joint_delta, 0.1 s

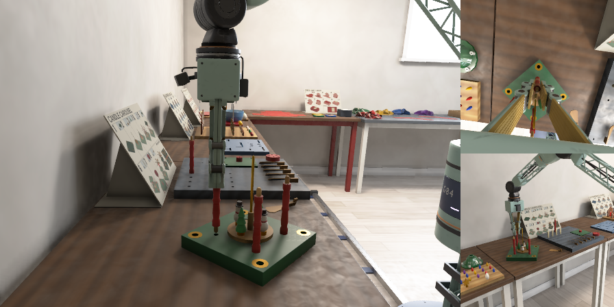R joints -20 51 73 1 56 18, 917 330 168, 0 1 -100, 2 -100 -1, 17. Torso joints 149. Camera 917 1035 381, -4 -97 -22, -100 3 3

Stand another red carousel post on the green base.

R501499510503485497492
